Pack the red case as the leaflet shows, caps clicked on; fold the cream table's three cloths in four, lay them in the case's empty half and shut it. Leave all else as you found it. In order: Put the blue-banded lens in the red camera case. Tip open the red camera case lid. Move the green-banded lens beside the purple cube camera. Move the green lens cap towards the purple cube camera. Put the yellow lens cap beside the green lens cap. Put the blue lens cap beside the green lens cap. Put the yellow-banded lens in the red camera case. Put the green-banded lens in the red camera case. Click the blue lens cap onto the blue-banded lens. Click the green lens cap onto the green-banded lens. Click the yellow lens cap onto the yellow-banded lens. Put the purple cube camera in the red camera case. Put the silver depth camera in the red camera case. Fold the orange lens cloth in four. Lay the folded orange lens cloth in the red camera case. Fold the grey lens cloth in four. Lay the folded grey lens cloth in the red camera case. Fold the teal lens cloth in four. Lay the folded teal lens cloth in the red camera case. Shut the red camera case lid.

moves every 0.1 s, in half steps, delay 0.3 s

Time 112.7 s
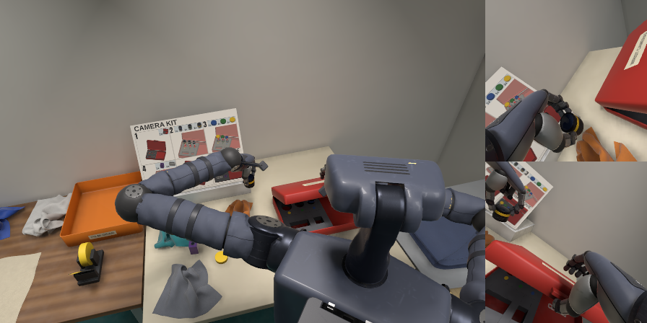C540 R560691445493594532480467592059t515510624i521584625m504584625r487585621l473587609e643658377 L488696459502600509472509404033t514479624i524431625m506431625r490458556l478458551e423634373

R495476528499500498500
R495476528499500498500 L499500498
R494478526
R496478527
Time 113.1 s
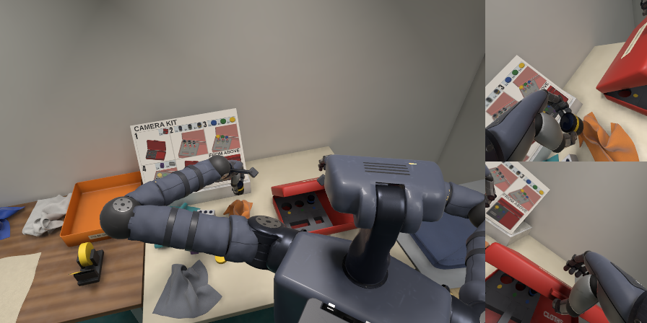C540 R559685450493595531481468593059t515510624i521584625m504584625r487585621l473587609e640654379 L481694451502600508477509403033t514479624i524431625m506431625r490458556l478458551e423630363

R495480528 Lt501485497m501505499r500499500
R495482525498500501500t499500500
R496486518
R498492510
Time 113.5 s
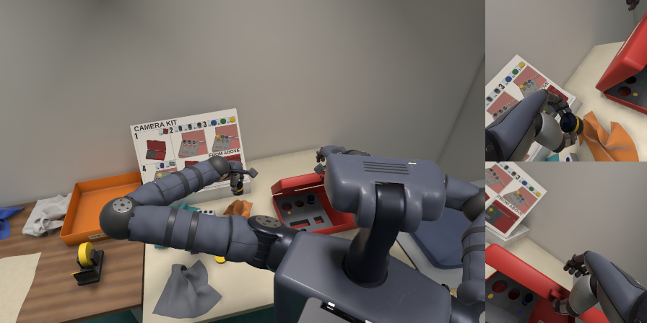C540 R558681456493595531480469593059t515510624i521584625m504584625r487585621l473587609e637651380 L481694451501600508477508403033t514479624i524431625m506431625r490458556l478458551e423630363

hold
hold
hold
Rt500501500
